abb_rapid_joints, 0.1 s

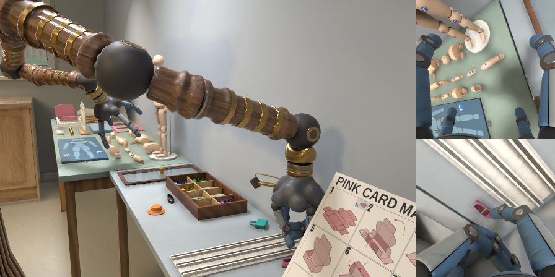R joints 55 70 -99 59 77 -72 8, 747 -547 53, 0 0 -100, 100 -1 0, 0, tips 0 35 114, 25 0 179, 0 -8 139, -25 0 179. L joints 107 69 -129 144 8 -81 165, 447 466 181, 52 35 -78, 45 -89 -10, 195, tips 0 110 179, 110 0 179, 0 -110 179, -110 0 179. Torso joints 460. Base. Camera 278 -1301 500, 30 93 -21, 95 -31 0
T_ROB_R: MoveAbsJ [55.0,69.6,-99.5,58.8,76.7,-71.7,8.3], vmax, fine, tool0;
T_ROB_R: g_MoveTo 0.0;
T_ROB_R: Set_thumb [0.0,34.7,114.4];
T_ROB_R: Set_index [24.5,0.0,179.4];
T_ROB_R: Set_middle [0.0,-7.9,138.9];
T_ROB_R: Set_ring [-24.7,0.0,179.2];
T_ROB_L: MoveAbsJ [107.1,69.1,-129.2,144.2,7.7,-81.2,165.1], vmax, fine, tool0;
T_ROB_L: g_MoveTo 195.4;
T_ROB_L: Set_thumb [0.0,109.7,178.8];
T_ROB_L: Set_index [109.8,0.0,178.8];
T_ROB_L: Set_middle [0.0,-109.8,178.8];
T_ROB_L: Set_ring [-109.8,0.0,178.8];
Set_torso [460.2];
Set_base [0.0,0.0,0.0];

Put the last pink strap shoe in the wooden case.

T_ROB_R: MoveAbsJ [55.7,68.9,-99.9,59.5,75.9,-71.2,8.7], vmax, fine, tool0;
T_ROB_R: Set_thumb [0.0,34.7,121.3];
T_ROB_R: Set_index [25.0,0.0,179.7];
T_ROB_R: Set_middle [-0.1,-15.8,127.8];
T_ROB_R: Set_ring [-25.1,0.0,179.5];
Set_base [0.0,-0.1,0.0];
